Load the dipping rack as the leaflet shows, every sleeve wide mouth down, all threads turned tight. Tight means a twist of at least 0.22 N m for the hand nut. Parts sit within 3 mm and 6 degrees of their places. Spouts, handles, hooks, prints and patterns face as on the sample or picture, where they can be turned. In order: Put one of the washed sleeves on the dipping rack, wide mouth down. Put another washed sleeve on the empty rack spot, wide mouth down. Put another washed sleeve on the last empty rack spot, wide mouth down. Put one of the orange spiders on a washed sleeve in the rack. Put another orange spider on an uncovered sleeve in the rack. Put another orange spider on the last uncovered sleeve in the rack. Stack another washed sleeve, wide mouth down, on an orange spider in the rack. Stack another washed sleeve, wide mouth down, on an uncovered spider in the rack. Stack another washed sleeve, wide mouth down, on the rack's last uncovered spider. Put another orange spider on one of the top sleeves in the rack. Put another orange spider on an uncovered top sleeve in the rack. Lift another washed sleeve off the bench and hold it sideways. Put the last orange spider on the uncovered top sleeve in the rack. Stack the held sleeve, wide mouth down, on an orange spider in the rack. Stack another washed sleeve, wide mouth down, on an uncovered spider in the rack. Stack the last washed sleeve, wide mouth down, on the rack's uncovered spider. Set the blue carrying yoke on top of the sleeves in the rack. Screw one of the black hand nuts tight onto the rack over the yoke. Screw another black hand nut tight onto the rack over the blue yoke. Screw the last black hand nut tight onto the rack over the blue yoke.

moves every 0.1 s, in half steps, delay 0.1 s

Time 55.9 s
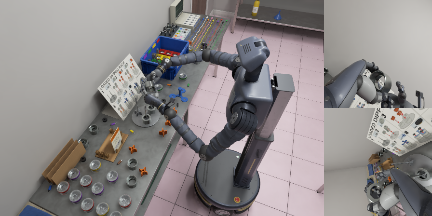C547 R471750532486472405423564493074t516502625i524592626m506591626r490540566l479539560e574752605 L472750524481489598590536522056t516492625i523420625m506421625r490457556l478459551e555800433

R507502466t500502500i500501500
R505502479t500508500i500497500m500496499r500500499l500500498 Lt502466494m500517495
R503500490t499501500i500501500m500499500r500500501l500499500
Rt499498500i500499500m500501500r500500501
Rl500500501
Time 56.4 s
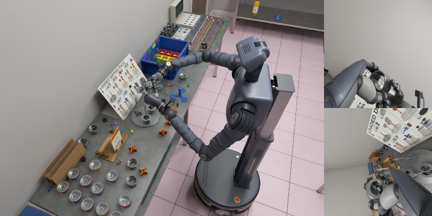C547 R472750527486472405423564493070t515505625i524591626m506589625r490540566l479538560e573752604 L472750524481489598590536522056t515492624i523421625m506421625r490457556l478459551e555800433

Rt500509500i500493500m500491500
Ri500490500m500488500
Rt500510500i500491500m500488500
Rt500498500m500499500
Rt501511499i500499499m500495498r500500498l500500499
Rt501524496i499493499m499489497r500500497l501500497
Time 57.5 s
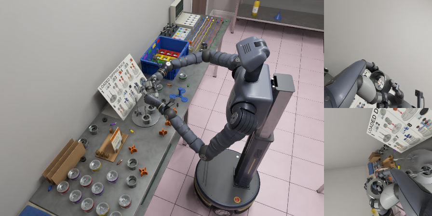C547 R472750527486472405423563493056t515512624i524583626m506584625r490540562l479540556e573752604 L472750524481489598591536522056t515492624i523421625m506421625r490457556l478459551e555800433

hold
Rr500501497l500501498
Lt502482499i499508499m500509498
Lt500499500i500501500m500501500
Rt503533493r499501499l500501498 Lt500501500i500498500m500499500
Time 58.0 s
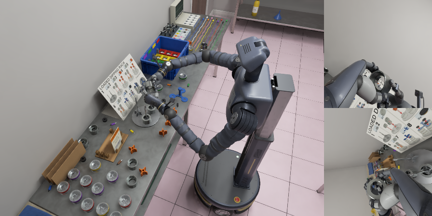C547 R472750527486472405423564493056t515512625i524582625m506583625r490541558l479541553e573752604 L472750524481489598591536522057t514493625i523421625m506421625r490457556l478459551e555800433

Lt500502500i500497500m500497500
L502500499t501502500i500496500m500496500
Rr500501499 Lt501505500i500492500m500491500r500501502l500501501
Lt501509500i500488500m500487500r500500504l501502505
Lt501505500m500490500r500501503l500501504
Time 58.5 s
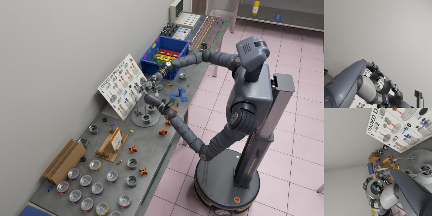C547 R472751528486472405423564493056t515512625i524582625m506584625r490542556l478542551e573753604 L472750524481489598590537522075t515501624i523411626m506411625r490458558l478460552e555800433

Lt500501500r500503504l500501503
Lt500498500r500502504l500500502
Lr500502504
Lt500499500r500500502l501500502
Lr500500502
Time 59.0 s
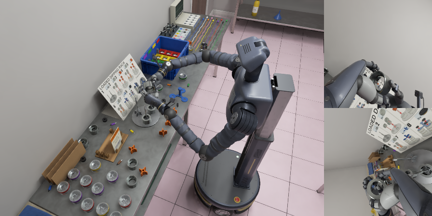C547 R472751528486472405423564493056t515512625i524582625m506584625r490542556l478542551e573753604 L472750524481489598590536522080t515501624i523406625m506406625r490460564l479461557e555800433

Ll500500502
Lr500500502l500500502
L501500497
R498496507503500503500 L503500484
R495494521508498504500 L509504461
R493492528515496507500 L511504443493500498500
R491494522526492512500 L514502438479500495500
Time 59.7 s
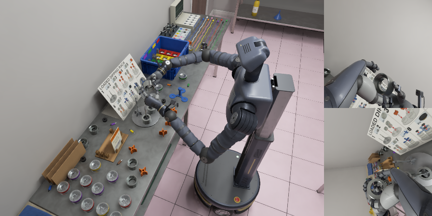C547 R471750531488477403421562495056t515512625i524582625m506584625r490542556l478542551e573751605 L473751517480491598591536521080t515501624i523406625m506406625r490460566l479461559e556800425

R486496516531490514500 L511498436469500492500
R481498511531488516500 L509496435465500491500e459452387
R477502508533488516500 L507494436463500492500
R476504504533490516500 L504494435463502492500
R475504502531490516500e469470484 L503492433465502491500
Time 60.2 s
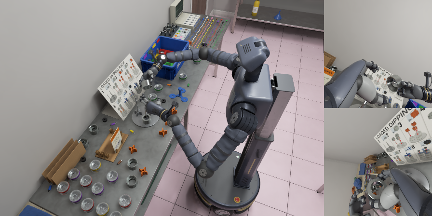C547 R467752534499503400414551503056t514512625i524582625m506584625r490542556l478542551e568746603 L475752501480520596593535512080t515501624i523406625m506406625r490460566l479461559e549791403

R475506501531490516500 L505492430465500491500
R472506499534490518500 L505490430463500492500
R470510498533490516500 L502490429462500490500
R469510496533490516500 L500490430462500490500
R470512494533490516500 L500490430463500492500
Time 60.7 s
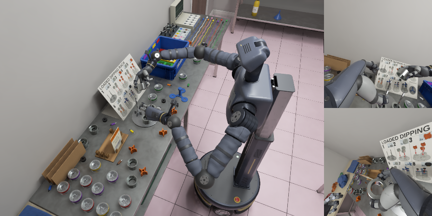C547 R459755535506533406407536507056t514512625i524582625m506584625r490542556l478542551e559740597 L476751482483553583596528501080t515501624i523406625m506406625r490460566l479461559e542768378

R472512493531490516500 L500488428463500492500
R474512492531490516500 L500488428462500490500
R475514494533490516500 L500490428464500489500
R476514494534488518500 L500492430465502491500
R478516493534488518500 L500490430463502492500
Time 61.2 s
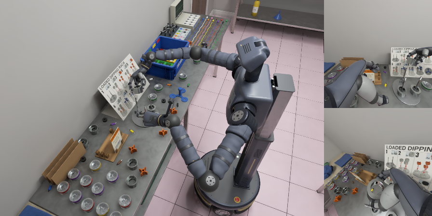C547 R451761533508564423402518505056t514512625i524582625m506584625r490542556l478542551e550734587 L475749459490580558598518492080t515501624i523406625m506406625r490460566l479461559e544746365

R482514492531490516500t505533492i498485498r500501499 L498490429463500492500
R487516494531490516500 L498490430463500492500
R492516495533490516500 L501492432462500490500
R494528496529492515500e496492495 L502492434464500489500
R497552497519494510500t502533493e501508497 L500494434465498491500
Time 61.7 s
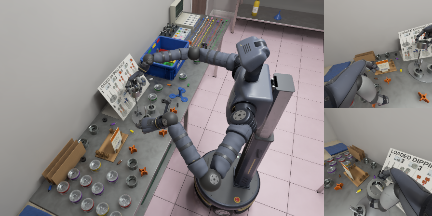C547 R447767532504583444400504499056t517512624i523582625m506583625r490543556l478542551e547732584 L475748441497595531599507488080t515501624i523406625m506406625r490460566l479461559e544740363

R502578499510496505500e499526496 L501496442468498494500
R500596500 L500498458477500495500
R500602500 L499498475486500497500
R503604501t500533493 L500498489493500498500
R503588501
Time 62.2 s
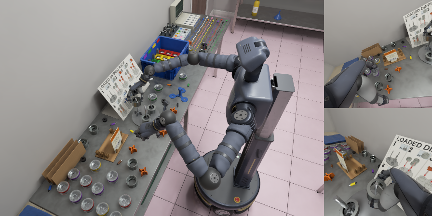C547 R447791532502586450400501497056t517512625i523582625m506583625r490543556l478542551e547740581 L475747429501599510599500488080t515501624i523406625m506406625r490460566l479461559e543736363

R503568501
R500540500
hold
R500498500
hold
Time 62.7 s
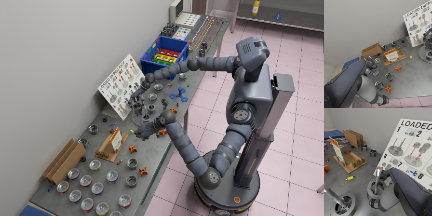C547 R447804532502586450400501497056t515512624i523582625m506583625r490543556l478542551e547749577 L475747429501600510599500488080t515501624i523406625m506406625r490460566l479461559e543736363

hold
hold
hold
R501494502
L504500501
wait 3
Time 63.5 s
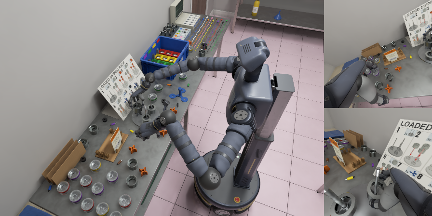C547 R447804533502586450400500497056t515512624i523582625m506583625r490543556l478542551e547749577 L476747429501600510599500488080t515501624i523406625m506406625r490460566l479461559e543736363

R501502496505500502500
R501508491510500503500
R501516491510500503500
R501522496
R500526500503500501500
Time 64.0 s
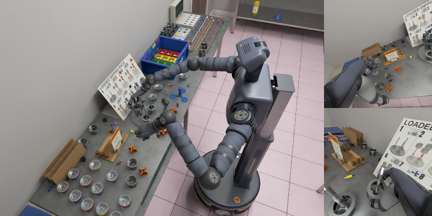C547 R447808531500589455400499497056t515512624i523582625m506583625r490543556l478542551e546750576 L476747429501599510599500488080t515501624i523406625m506406625r490460566l479461559e543736363

R500524500 L500498500
R502518499e497504492
R502512499e499500496
R501506502 L502500499
hold
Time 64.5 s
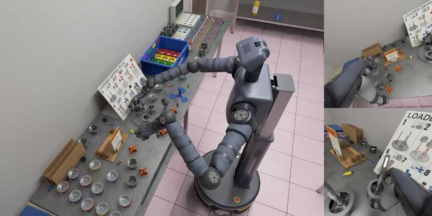C547 R447813531500589455400499497056t515512624i523582625m506583625r490543556l478542551e546751574 L475747429501600510599500488080t515501624i523406625m506406625r490460566l479461559e543736363

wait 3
Rt500533492m501481495
R502504499
hold
hold
R500504500t500520498i499491500m500488498
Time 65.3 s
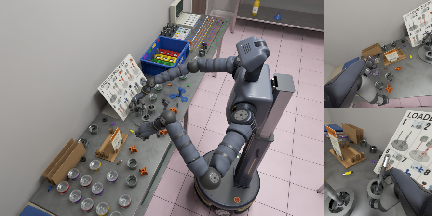C547 R447813531500589455400499497056t515511624i524582625m507583625r490543556l478542551e546752574 L476747429501599510599500488080t515501624i523406625m506406625r490460566l479461559e543736363

Rt500503500i500499500m500498500
Rt500499500i500501500m500501500
Rt500498500i500503500m500503500
Rt500497500i500504500m500504500
Rt500493500i500506500m500506500r500499501l500499501
Rt500492500i500507500m500507500r500499502
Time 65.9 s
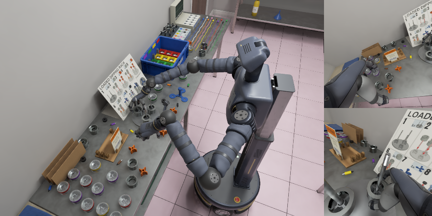C547 R447813532500589455400499497066t515506624i524587625m507588626r490543556l478541551e546752574 L476747429501600510599500488080t515501624i523406625m506406625r490460566l479461559e543736363

Rt500495500m499504500r500498506l501498505
Rr500499504l501499504
Rl501498504
Rr500500502l500500504
Rt500501500
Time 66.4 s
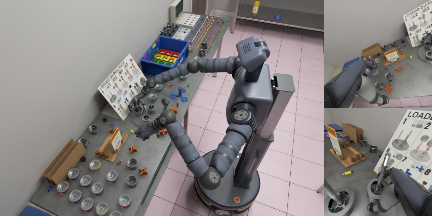C547 R447813531500589455400499497076t515501624i524592625m506592626r490541561l479539556e546752574 L476747429501599510599500488080t515501624i523406625m506406625r490460566l479461559e543736363

Rr500500502
Rr500500502l501500501
R500498500r500500502
Rr500500502
R501490502r500500502
R501468508
R501442515502502499500
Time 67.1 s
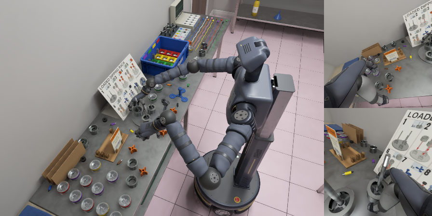C547 R447812532500589455400499497075t515502624i524592625m506592626r490541565l479539559e546750576 L475747429501599510599500488080t515501624i523406625m506406625r490460566l479461559e543736363

R499418520505504496500
R500404519506506494500
R500398519507508495500e499428526
R506398517507508495500
R515398512505508496500
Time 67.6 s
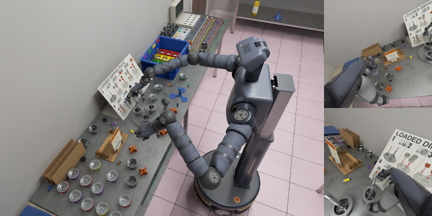C547 R447788537501591460400502502075t515502624i524592625m506592626r490541566l479539559e546734583 L476747429501599510599500488080t515501624i523406625m506406625r490460566l479461559e543736363

R527404505505510496500t500507500i500494500m500494500
R548416491503512497500t500512500i500488500m500488500
R568436476501510497500t500512500i500488500m500488500e532446542
R583466464502510499500t500505500i499498500m500498499
R588494456500510500500t500499500i500499500m500498500
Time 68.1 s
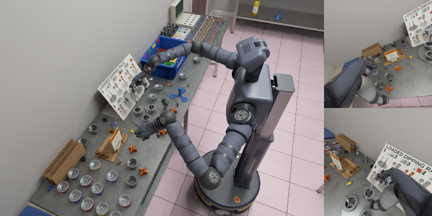C547 R457768535499593462401504511054t515512624i524582625m506582626r490541566l479539559e552722591 L475747429501599510599500488080t515501624i523406625m506406625r490460566l479461559e543736363

R589518451497508499500t500502500i500497500m500497500
R585534452496506499500t500514498i499490499m500490498r500500498l500500498
R583546453496506501500t500501500i500499500m500499500r500499500l500500501e517512517
R579552453496506501500t500498500i500501500m500501500l500500501
R573558455494506502500m500503501r500500501
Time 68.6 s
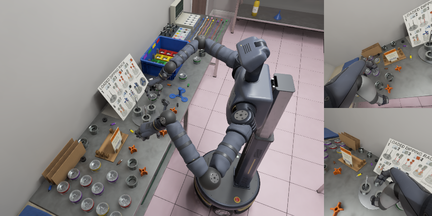C547 R480773523495592461402503519040t515521624i523575625m506575624r490540565l479539558e559721599 L476747429501599510599500488080t515501624i523406625m506406625r490460566l479461559e543736363

R570566458494506502500
R565574462494506502500
R556580467492506503500
R546584473491506503500e506568494
R531580480493506505500e506560494
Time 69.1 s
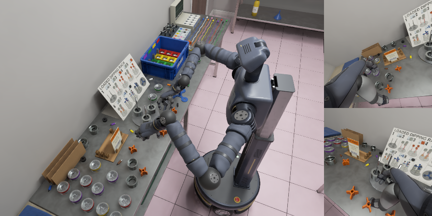C547 R499793512490589456403501525048t515515624i524578625m506578625r490540566l479539560e561738599 L476747429501599510599500488080t515501624i523406625m506406625r490460566l479461559e543736363

R516566490495504504500
R506546498
R500520500
hold
hold
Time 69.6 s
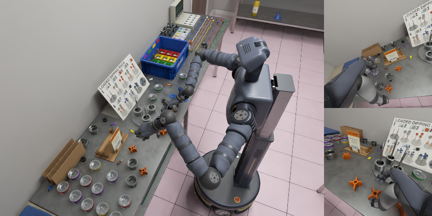C547 R502806509487588454404500528048t515515624i524578625m506578625r490540566l479539560e562746598 L476747429501600510599500488080t515501624i523406625m506406625r490460566l479461559e543736363

hold
hold
hold
R499498503
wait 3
R499518498
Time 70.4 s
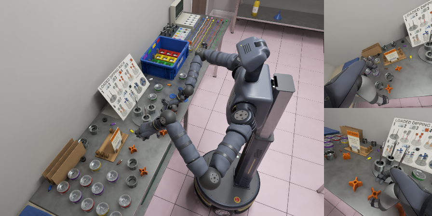C547 R502805510487588454404500528048t515515624i524578625m506578625r490540566l479539560e562746598 L476747429501599510599500488080t515501624i523406625m506406625r490460566l479461559e543736363

R497536497t500505500i500496500m500496500
R499544498i500498500m500498500
R500540500t501515498i499493499m500493498r500500498l500500498e502520493
R500534500t500502500i500498500m500499500r499500500l500500499e500514494
R500526500t500510498i500494499m500494499r500500499l500500499
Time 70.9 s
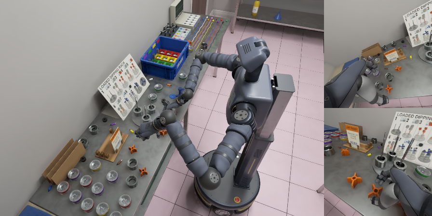C547 R501814509487588454404500528033t516525623i523573625m506573624r490540565l479539559e562750597 L476747429501600510599500488080t515501624i523406625m506406625r490460566l479461559e543736363

R502514499t499495501i501501500m500501501r500500501l500500501
Rr500500501
Ri500502501m500502501
Rt500503500i500497500m500496500
Rt500512500i500489500m500488500
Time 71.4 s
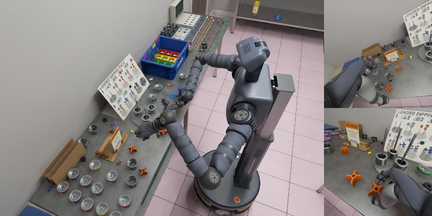C547 R501817509487588454404500528037t515521624i524573625m506573625r490540566l478539559e562752596 L476747429501600510599500488080t515501624i523406625m506406625r490460566l479461559e543736363

Ri500488500m500488500
Rt500503499i500499500m500499499
Rt501513496i499496498m500496497r500500498l501500498
Rt503524491i498491496m499491495r500500497
Rt503528489i498486496m499487495r500500497l501500497
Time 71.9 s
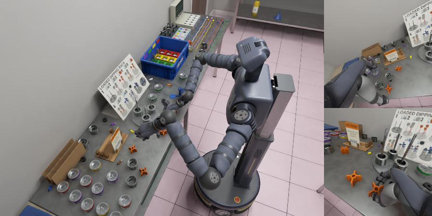C547 R501817509487588454404500528018t515532623i523565625m506565625r490540564l479539558e562752596 L476747429501600510599500488080t515501624i523406625m506406625r490460566l479461559e543736363

Rt503525490i498487496m499486495r500500497
Rt502517494i499490497m500489496r500500497l501500498
R500500500t501516495r500500497l500500498
Rr500500497l500500498
R500496500m499490496l500500498
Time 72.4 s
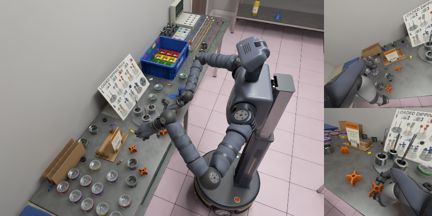C547 R501817509487588454404500528017t515532623i523564625m507564625r490540560l479539555e562752596 L476747429501599510599500488080t515501624i523406625m506406625r490460566l479461559e543736363

R500474500i499492498r500501497l500501498
R498448501500502500500
R495426504498512501500e491464505
R491416510498524501500r500501499l500501499e485460501
R480410520500532500500e485462499
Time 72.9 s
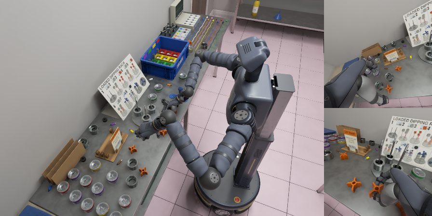C547 R500802511482587455407500536017t514532623i523564625m507564625r490541557l478541552e561745597 L476747429501600510599500488080t515501624i523406625m506406625r490460566l479461559e543736363

R470412528500534500500t503520493i500490497m499489496r500501499l500501499e483460495
R460414536500534500500t503523491i500489496m499488495r499501499l500501499e484454497
R454418542501532502500t503521492i499490497m499489495
R450420545501532502500t502517494i499492498m499490496r500502499
R449424548501532502500
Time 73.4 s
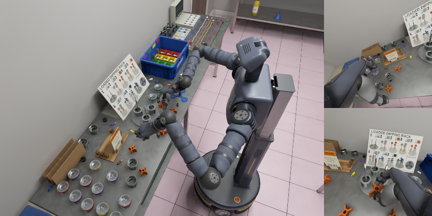C547 R489780521469587462423499563017t514532623i523564625m507564625r490542556l478542551e557735596 L476747429501600510599500488080t515501624i523406625m506406625r490460566l479461559e543736363

R447430549501534504500r500501500e485466488
R447436547502534506500e484468486
R450450544500536506500e480472480
R457468539500536506500 Le500498500
R468492529500534506500
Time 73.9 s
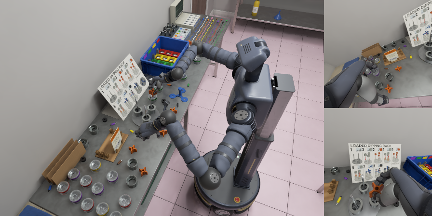C547 R476766532456586474444497583017t514532623i523564625m507564625r490543556l478542551e554728593 L476748429501600510599500488080t515501624i523406625m506406625r490460566l479461559e543736363

R477510519501532508500
R489530510502524506500t503518494i500491497
R494530502501514504500t503516495
R500520500
R502508499500502500500i499492498
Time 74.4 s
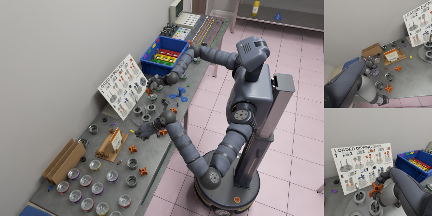C547 R471770536448584485463494593017t515532623i524564625m507564625r490543556l478542551e549730588 L475747429501600510599500488080t515501624i523406625m506406625r490460566l479461559e543736363

hold
hold
hold
R501502502496502499500
R501504502494504500500
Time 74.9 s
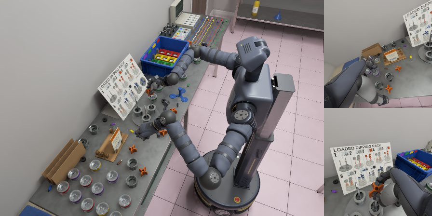C547 R471770536447584484464495593017t515532624i523564625m507564625r490543556l478542551e549731587 L475747429501599510599500488080t515501624i523406625m506406625r490460566l479461559e543736363

R503506501494504500500
R502506499496502499500
R502508499
R500510500498500501500
R500510500
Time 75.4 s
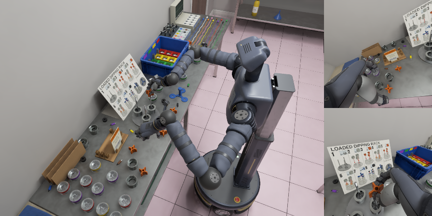C547 R471772536447583482466499594017t515532624i523564625m507564625r490543556l478542551e550733588 L476747429501599510599500488080t515501624i523406625m506406625r490460566l479461559e543736363

R500510500
hold
hold
hold
R502522499
R502546499
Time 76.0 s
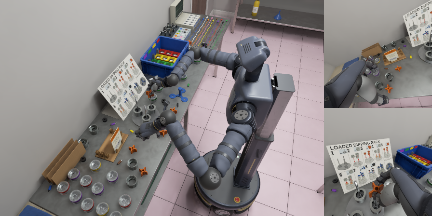C547 R471774536447583482466499594017t515532624i523564625m507564625r490543556l478542551e550734588 L476747429501599510599500488080t515501624i523406625m506406625r490460566l479461559e543736363

R501560502
R500562500e500526494
R502564499500502500500e500526494
R502562499e502530493
R500560500e501528491
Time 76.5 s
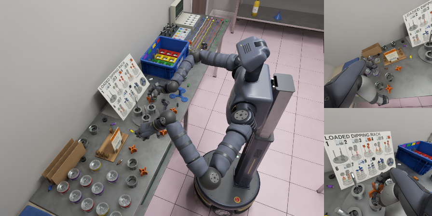C547 R471789536447583482467499594017t515532624i523564625m507564625r490543556l478542551e550741586 L476747429501600510599500488080t515501624i523406625m506406625r490460566l479461559e543736363

R501558502
R502544499
R502530499
R500520500
R500516500
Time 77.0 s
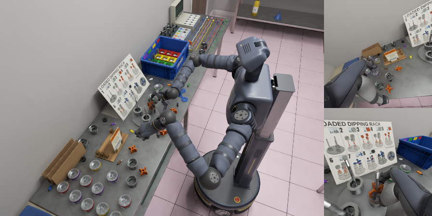C547 R471802536447583483467499594017t515532624i523564625m507564625r490543556l478542551e551748584 L476747429501600510599500488080t515501624i523406625m506406625r490460566l479461559e543736363

R501508502
hold
Rt503520493i499491497m498489495
Rt503523491i499489496m498487494
Rt502519493i499491497m499490495
Rt501506498i500497499m500497498
Rt500499500i500501500m501501500
Rt500498500i500502500m500502500
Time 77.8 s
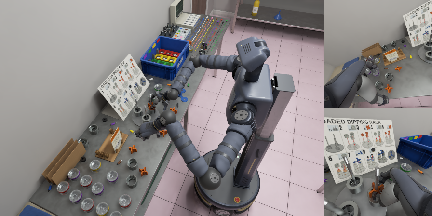C547 R471804536447583482467499594019t515531623i523564625m507565625r490543556l478542551e551748584 L476747429501599510599500488080t515501624i523406625m506406625r490460566l479461559e543736363

Rt500497500i500504500m500503500
Rt500496500i500505500m500504500
R500500500t500491500i500509500m500509500r500498503l501498502
Rt500492501i500506501m500507501r500499503l500499503
Rr500498506l501498505
Rm499501500r500499504l500499503
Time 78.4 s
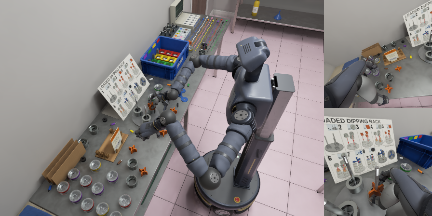C547 R471804536447583483467499594038t515521624i523574625m507574625r490542559l478541553e551749584 L476747429501600510599500488080t515501624i523406625m506406625r490460566l479461559e543736363

Rt500499500l501498503
Rr500500502l501499503
Rr500500502
Rr500500502
R502494499r500500502l500500501
R507476502
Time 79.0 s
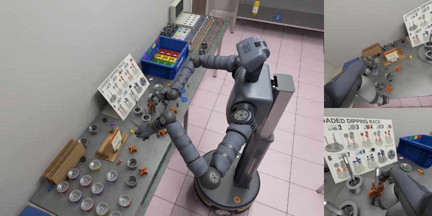C547 R472804536447583482467499594040t515519624i523574626m506575625r490541564l479539559e551748584 L476747429501599510599500488080t515501624i523406625m506406625r490460566l479461559e543736363

R515452505r500500502e504474518
R526430508499494503500e515462535
R541420507497488503500e526458548
R556426495496482506500e533466550
R569442479496478506500e532476542
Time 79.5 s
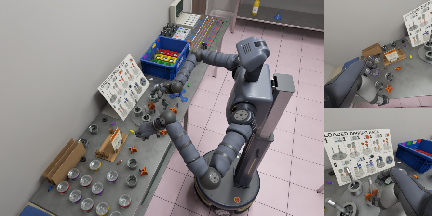C547 R478788537446581478461499592040t515519624i523574626m506575625r490541566l479539559e554741591 L476747429501599510599500488080t515501624i523406625m506406625r490460566l479461559e543736363

R566474453497476503500e515492518
R555502429501476502500t500496500i500504499m500504500e492508490
R538522412502478499500e473518465
R524530406503480497500i500503500e463522450
R512532404503480497500e457518439
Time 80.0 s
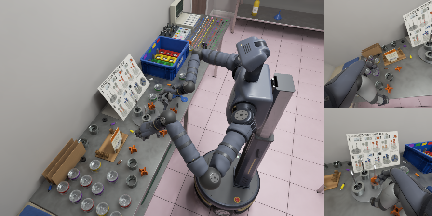C547 R493785520450580467443499582046t515516624i523577625m506578625r490541566l479539559e555740593 L476747429501599510599500488080t515501624i523406625m506406625r490460566l479461559e543736363

R504534405505482496500
R496536406506482494500
R491540410505480492500e466518429
R488546419507478489500e473512437
R487550435509478488500e481512447
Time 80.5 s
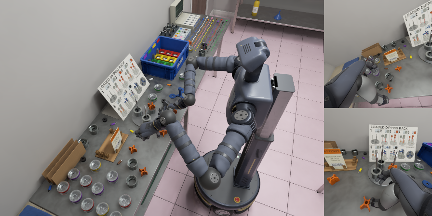C547 R493797493463585463428499569047t515516624i523578626m506579625r490541566l479539559e543746571 L475747429501599510599500488080t515501624i523406625m506406625r490460566l479461559e543736363

R493548462505484492500e490512467
R497538486502492495500
R500522500
hold
hold
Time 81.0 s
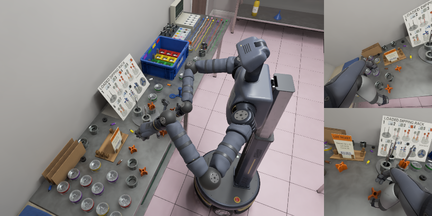C547 R492805488470588463422500563047t515516624i523578626m506579625r490541566l479539559e542749567 L476747429501600510599500488080t515501624i523406625m506406625r490460566l479461559e543736363

hold
R498518501
R497536499t500505500i500496500m500496500
R499542498499500503500i500495500m500495500
R500538500t500501500i500499500m500499500
R501534502500500500500t501506499i500497499m500498499r500500499l500501500e503512497
